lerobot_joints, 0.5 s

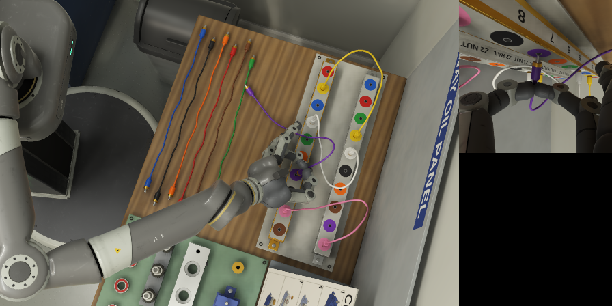R joints 79 99 71 108 85 -21 90, 698 -71 71, 69 46 -56, -56 83 0, 0, tips 0 -13 159, 30 95 177, 0 7 161, -30 94 177. Torso joints 872. Base. Camera 543 -364 1408, -2 23 -97, 99 10 0
{"j1.pos": 79.3, "j2.pos": 98.6, "j3.pos": 70.6, "j4.pos": 108.0, "j5.pos": 85.4, "j6.pos": -21.3, "j7.pos": 90.0, "grip.pos": 0, "thumb_x.pos": 0.0, "thumb_y.pos": -12.5, "thumb_z.pos": 158.7, "index_x.pos": 30.3, "index_y.pos": 94.5, "index_z.pos": 176.5, "middle_x.pos": 0.0, "middle_y.pos": 7.1, "middle_z.pos": 161.4, "ring_x.pos": -30.3, "ring_y.pos": 94.1, "ring_z.pos": 176.6, "t1.pos": 871.8, "forward.pos": 0.0, "left.pos": 0.0, "turn_left.pos": 0.0}

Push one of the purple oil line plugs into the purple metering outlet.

{"j1.pos": 80.1, "j2.pos": 98.7, "j3.pos": 70.0, "j4.pos": 108.4, "j5.pos": 85.1, "j6.pos": -20.8, "j7.pos": 89.6, "grip.pos": 0, "thumb_x.pos": 0.0, "thumb_y.pos": -7.2, "thumb_z.pos": 155.4, "index_x.pos": 30.3, "index_y.pos": 93.8, "index_z.pos": 176.5, "middle_x.pos": 0.0, "middle_y.pos": -3.0, "middle_z.pos": 155.3, "ring_x.pos": -30.3, "ring_y.pos": 94.9, "ring_z.pos": 176.1, "t1.pos": 871.7, "forward.pos": 0.0, "left.pos": 0.0, "turn_left.pos": 0.0}
